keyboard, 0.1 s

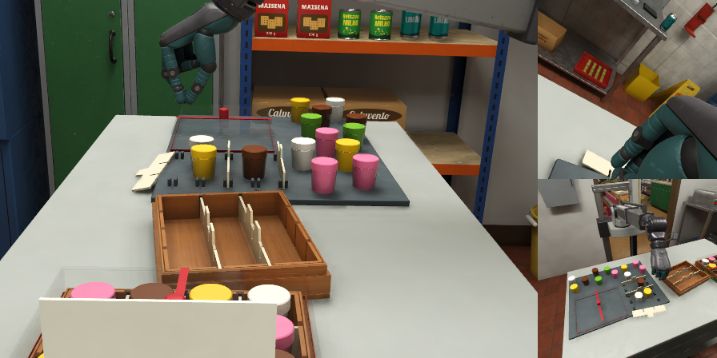R -111 207 948, -1 100 0, -97 -1 22, 0, tips 16 43 121, 23 54 121, 7 52 122, -8 30 70, -17 31 62. Base. Camera 1240, 1 33 94, 100 -3 0

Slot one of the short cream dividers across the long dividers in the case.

B 4 -14 0.5
